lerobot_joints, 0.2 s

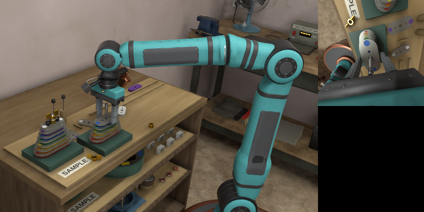R joints -41 -7 106 0 81 125, 460 342 112, 0 0 -100, 99 11 0, 54. Camera -362 1136 772, 53 -71 -47, -76 -64 10
{"j1.pos": -40.7, "j2.pos": -6.8, "j3.pos": 105.5, "j4.pos": -0.2, "j5.pos": 81.3, "j6.pos": 124.7, "grip.pos": 49}

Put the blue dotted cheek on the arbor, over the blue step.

{"j1.pos": -40.7, "j2.pos": -6.8, "j3.pos": 103.8, "j4.pos": -0.2, "j5.pos": 83.1, "j6.pos": 124.7, "grip.pos": 49}
